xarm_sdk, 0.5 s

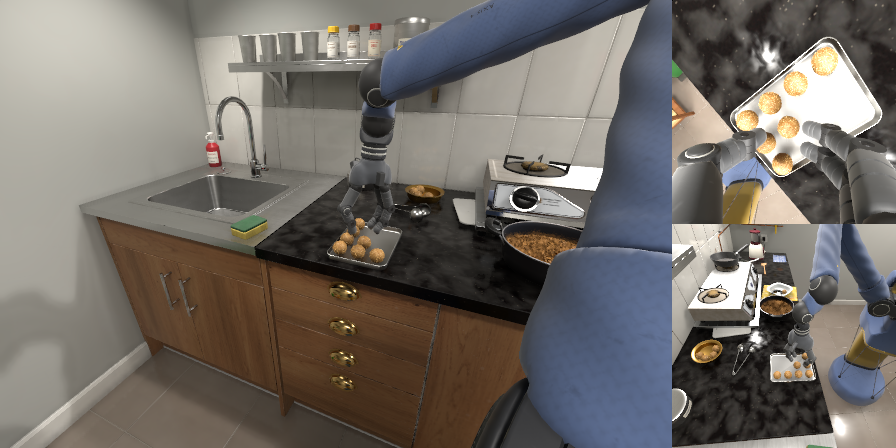R 584 -602 76, 3 9 -100, -28 -95 -10, 45, tips 0 -35 177, 15 32 178, -15 33 178. Base. Head -43 26. Camera 120 -70 422, 66 -61 -44, -68 -73 0
arm.set_servo_cartesian([583.8, -602.1, 75.6, -174.4, -0.1, -16.6])
arm.set_gripper_position(249)
arm.move_thumb(0.0, -34.5, 176.8)
arm.move_index(15.2, 32.5, 177.7)
arm.move_middle(-15.2, 32.8, 178.0)
base.move(0.0, 0.0, 0.0)
head.move(-43.0, 25.7)

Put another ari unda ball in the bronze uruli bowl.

arm.set_servo_cartesian([583.4, -603.6, 40.9, -174.3, -0.1, -16.6])
arm.set_gripper_position(194)
arm.move_thumb(0.0, -29.5, 176.8)
arm.move_index(15.2, 28.5, 177.7)
arm.move_middle(-15.2, 27.8, 177.9)
head.move(-42.9, 25.9)
